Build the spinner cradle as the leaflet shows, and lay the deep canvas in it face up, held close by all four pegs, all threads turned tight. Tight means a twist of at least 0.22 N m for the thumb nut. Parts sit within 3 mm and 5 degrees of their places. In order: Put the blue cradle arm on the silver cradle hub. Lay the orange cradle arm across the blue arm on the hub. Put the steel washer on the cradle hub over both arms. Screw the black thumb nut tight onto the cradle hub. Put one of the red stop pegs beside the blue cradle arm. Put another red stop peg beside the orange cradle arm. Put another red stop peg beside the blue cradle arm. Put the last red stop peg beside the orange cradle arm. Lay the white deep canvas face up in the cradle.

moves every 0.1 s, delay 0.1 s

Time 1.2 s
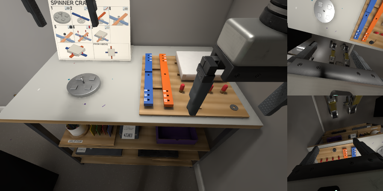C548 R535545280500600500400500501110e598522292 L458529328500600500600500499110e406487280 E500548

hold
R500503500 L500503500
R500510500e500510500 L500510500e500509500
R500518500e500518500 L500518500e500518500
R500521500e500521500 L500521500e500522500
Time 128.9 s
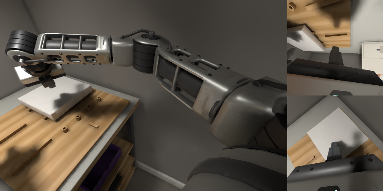C540 R416572353466582547581499559000e507533328 L396571301466581547419500441000e383515212 E463540

E629495
E636494
E629495
E607496
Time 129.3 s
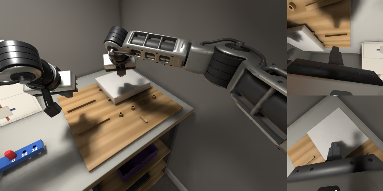C539 R487573377493582557599499513000e554533312 L444571342493581558401500487000e389515270 E492539

E574497
hold
hold
hold
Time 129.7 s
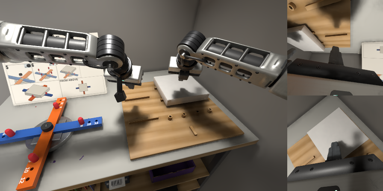C538 R544573371515582556597499475000e582534286 L491572355515581556403500525000e413516308 E514538

hold
hold
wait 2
R508501502500497500500 L506502507500497500500
R519503505499493500500 L512504516499493500500
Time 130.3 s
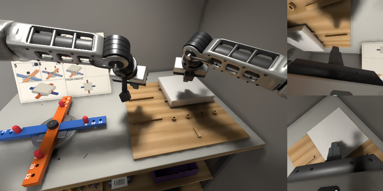C538 R546573370516582555596499473000e583534284 L493572355516581556404500527000e415516310 E515538

R533506509499488501500 L521506528499488500500
R542507511499484501500 L527508536499484500500
R547507512500482501500 L530510540499482501500
R547507512501482500500 L530509540500482501500
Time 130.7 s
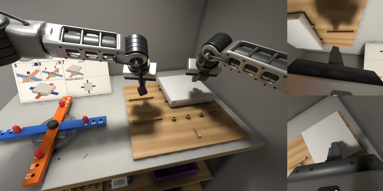C538 R557575373508582556599499486000e591536280 L500574364508582557401501514000e430517316 E515538

R542506511501484500500 L527508536501484500500
R534505509501486500500 L522507530502487500500
R523503507501490500500 L515504521502491500500
R514502504501494499500 L510502513502494500500
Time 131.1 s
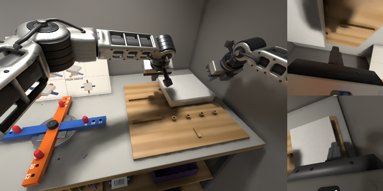C538 R576578378493582557599501511000e596539276 L512578380493582556401500489000e453522318 E515538

R506501501 L504501506
R502500500 L501500502
R500500500500500500500
hold
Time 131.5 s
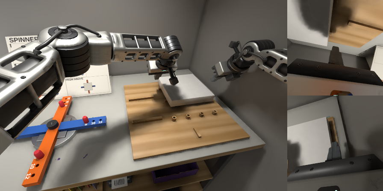C538 R581578379489581557598500519000e597539276 L516579384489581557402500481000e460524318 E515538

hold
R500507503 L501508504
R500515507 L502516507500500499500
R501521508 L502522508
R501522506 L502522508
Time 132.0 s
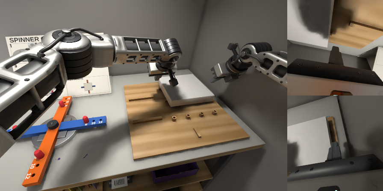C538 R581581380489581557598500519000e595541277 L516581386489581557402500481000e461526318 E515538

R501522503 L502522504
R501520502 L501520502
R500516500 L500517500
R500512500 L500513500
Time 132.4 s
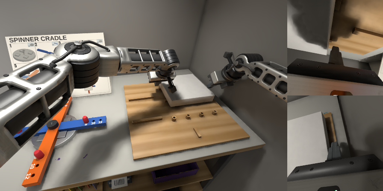C538 R582590382489581557598500519000e591545279 L517590388490581557402501481000e464532317 E515538

R500507500 L500507500
R500503500
hold
hold
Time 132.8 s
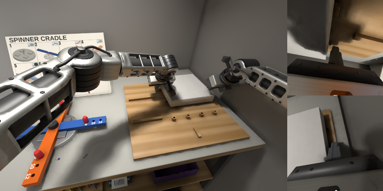C538 R582594382489581557598500519000e591546279 L517595388490581557402501481000e464534317 E515538

R495499499 L504500501
R491499499 L509500501
R490499499 L511500501
R491500499 L509500501
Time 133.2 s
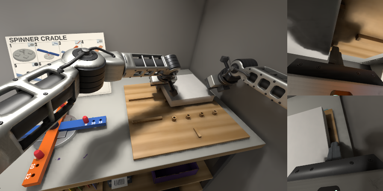C538 R579594382490581557598500519000e591546279 L519595388490581557402501481000e467535317 E515538

R489500499 L510500501
R487500499 L512500500
R487500499 L512500499
R487498500 L512498498
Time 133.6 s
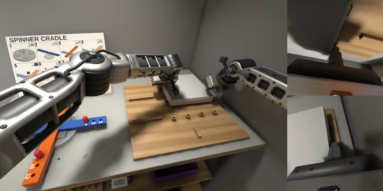C538 R578594381491581557598499517000e592546278 L521595390488581557402500480000e470536316 E515538

R488490501 L510490497
R488479501 L509479496
R486470498 L505469495500502499500
R483468494500500501500 L500467493
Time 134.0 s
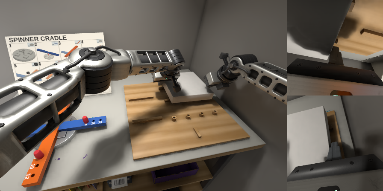C538 R577589381491582557598499518000e593544278 L522589390489581557402500481000e471534315 E515538

R471477484500503501500 L488476488500504500500e471475506
R459488474500506501500 L475488482500507500500e453478508
R451495467500507501500 L467496477500509499500
R449497465501507501500 L465498476499509499500
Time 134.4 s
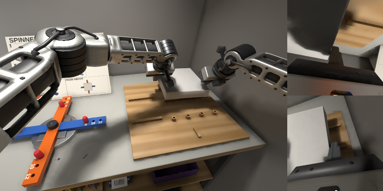C538 R566581372494582557599499511000e598540275 L512581385493581558401499488000e458525318 E515538

R450499464501507501500 L465498476499508499500
R450499464500508501500 L465499476500508499500
R449498464500508501500 L464499476500509500500
R450498464500508501500 L465499476499509500500
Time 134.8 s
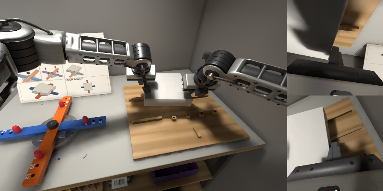C538 R546581357501581558600499499000e598540275 L496581375500581559400500500000e433521317 E515538

R454499466500507501500 L468499477499508499500
R459499471500506501500 L472499479499507499500
R468499479500505500500 L480498484500506500500e473497486
R478499486500503500500 L489499489500504500500
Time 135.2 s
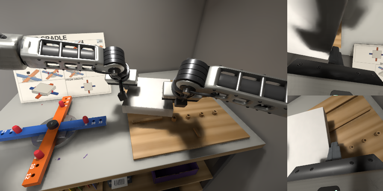C538 R529581344507581558599500488000e591540280 L481581367506581558401500511000e414521311 E515538

R488499493 L497499493
hold
hold
hold
B499500504
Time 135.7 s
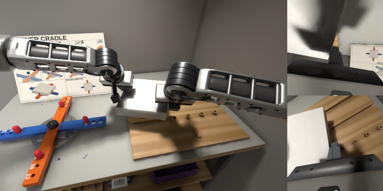C538 R525581341508581557599499486000e587540282 L479582365507581558401500513000e409521308 E515538

B498500518
R497499501 L501499498 B496500535
R496499501 B494500547
L500499498 B494500548
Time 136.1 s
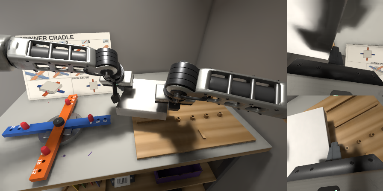C538 R525581341508582557599500486000e586540283 L479581365507581558401500513000e407521306 E515538

B495500539
B497500521
L503499499 B498500513
B498499522
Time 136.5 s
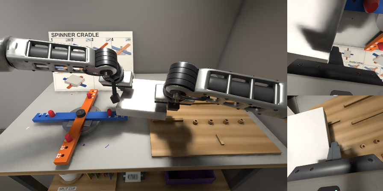C538 R525581341508582557599499487000e587540282 L479582365508581558401500513000e409521308 E515538

B496499538
B494500548
B494500547
B495500535
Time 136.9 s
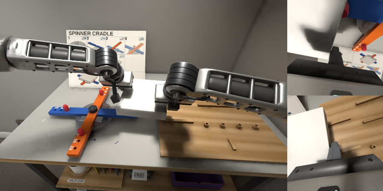C538 R525581341508582557599499487000e587540282 L479582365507581558401500513000e409521308 E515538

B498500516
R500499500 L504498499
hold
hold
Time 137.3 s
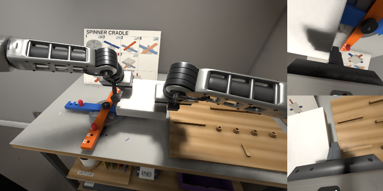C538 R525581341508582557599499486000e587540282 L479581365508581558401500513000e409521308 E515538

L501499498
hold
hold
hold
R487499501 L491499498
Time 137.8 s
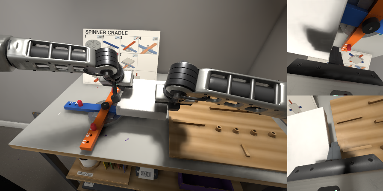C538 R525581341508582557599499486000e587540282 L479581365508581558401500513000e409521308 E515538

R474499500 L478499498
R459499499 L464499498
R450499499 L455499497
R445498499 L450499497
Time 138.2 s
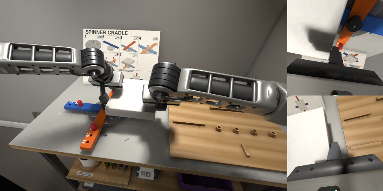C538 R516581341508582557599500486000e579541285 L470582365507581558401500513000e402522303 E515538

R445498499 L450499497
R449498499 L454499497e473506468
R455499499 L460499497
R466499499 L471499498
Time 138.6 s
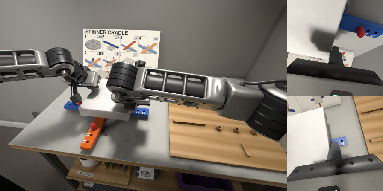C538 R494581340509582557599499486000e559540289 L448581365508581558401500513000e388526289 E515538

R478499500501500501500 L482499498
R489499500 L493498499
R495499500
hold
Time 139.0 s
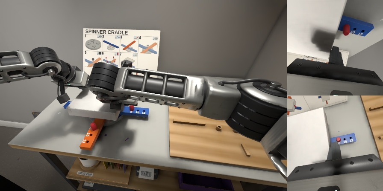C538 R484581340508581558599500486000e549540289 L439581365508581558401500513000e383528283 E515538

hold
R498502501501499500500 L502502499501500499500
R498505502502499499500 L502505499502500498500
R498506502502499499500 L501507499502500498500
R498506501 L501507499
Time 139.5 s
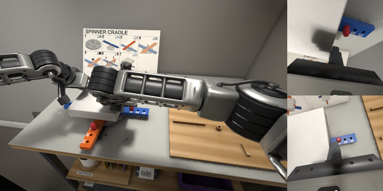C538 R484582341509580559599499487000e549540289 L438583365508580559401501513000e383528283 E515538

R499507501501500500500 L502507499
R499508501 L502507499
R498509500 L502509499
R498511500 L502511498
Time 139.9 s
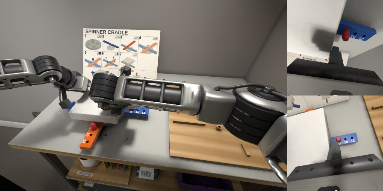C538 R484585341509580560599499487000e549542289 L438586365509580560401501513000e382529282 E515538

R499511500 L502511498
R499510500 L502510499
R499507501 L502506499
R499504501 L502504499
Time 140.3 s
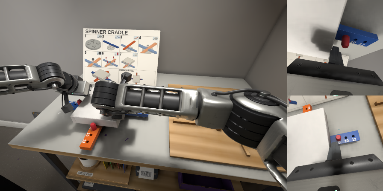C538 R484590341509580560599499487000e549544289 L438590365509580560401501513000e383530283 E515538

hold
hold
hold
R502500500 L499499499
R506499499 L495499500
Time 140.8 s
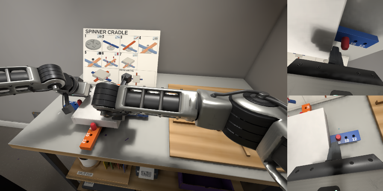C538 R484591341509580560599499487000e549545289 L438592365509580560401501513000e383530283 E515538

R510499499 L491499500
R511500499 L489500501
R512500499 L488500501
R511497498 L489497501
